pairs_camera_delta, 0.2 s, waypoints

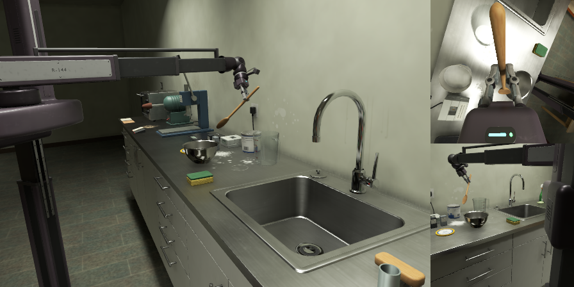R 147 -217 1460, 17 92 -34, -64 -16 -75, 11. Camera 1345, -5 -97 -23

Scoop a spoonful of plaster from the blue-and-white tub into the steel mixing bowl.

position x=+39 y=-35 z=+53 rotation rx=-3.1 ry=+14.3 rz=-16.7 grip=-11
